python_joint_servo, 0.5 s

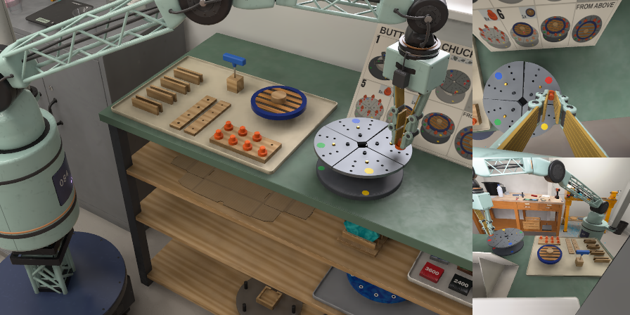R joints 6 62 36 0 82 129, 1088 -112 145, -1 0 -100, 71 -71 -1, 14. Torso joints 57. Base. Camera 778 -1314 1025, -7 78 -62, 100 6 -4
arm.servo_j([0.104, 1.086, 0.632, -0.002, 1.434, 2.253])
arm.gripper.move(0.014)
torso.move(0.057)
base.move(0.000, 0.000, 0.000)

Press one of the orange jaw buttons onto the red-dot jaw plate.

arm.servo_j([0.105, 1.076, 0.674, -0.004, 1.393, 2.254])
arm.gripper.move(0.000)
